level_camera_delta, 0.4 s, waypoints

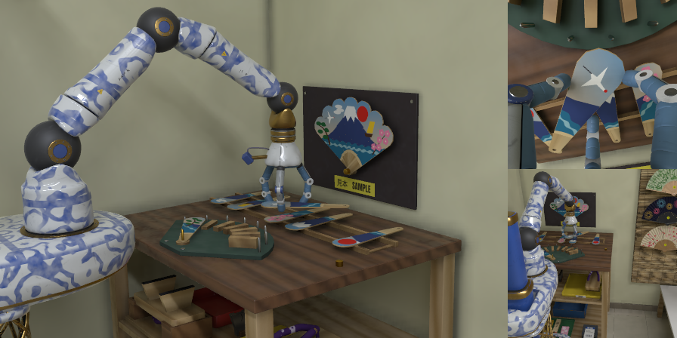R 62 391 1583, 0 100 1, 22 -1 97, 72, tips 0 -38 147, 40 25 147, -40 24 147. Base. Camera 473, -1 19 98, 100 3 0

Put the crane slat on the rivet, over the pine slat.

R445498523500574503496t500504500i500498500m500499500 B500500500
